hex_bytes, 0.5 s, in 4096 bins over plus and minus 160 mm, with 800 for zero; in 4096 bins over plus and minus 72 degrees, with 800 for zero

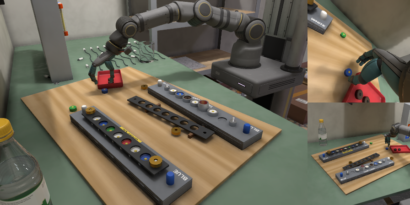R -202 346 839, 0 100 1, -97 0 -24, 44, tips 13 11 104, 18 68 105, 3 68 105. Base. Camera 411, -1 47 88, 100 3 0

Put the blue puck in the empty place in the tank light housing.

80380F8898008008007DC80080A8007FF80B8018007DF801800800800
